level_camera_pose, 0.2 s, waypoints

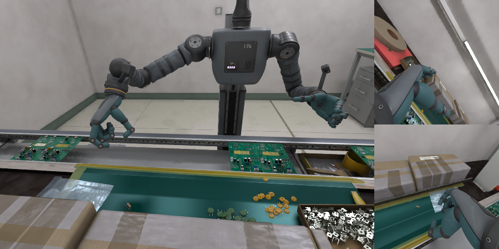R -206 307 448, 34 90 -29, -75 8 -65, 26, tips 16 18 106, 16 75 108, 6 44 75, -10 40 66, -21 39 59. L 361 245 517, -86 -14 -49, -50 1 87, 96, tips 15 12 123, 21 -106 124, 4 -106 125, -13 -107 122, -28 -104 102. Camera 447, -2 49 87, 100 4 0
R448577362534590471425508435026t500500500i500500500m500500500r500500500l500500500 L590561379414486451450501587096t500500500i500500500m500500500r500500500l500500500

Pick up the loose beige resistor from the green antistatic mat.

R450583355524595479426504433026t501500500r500499500
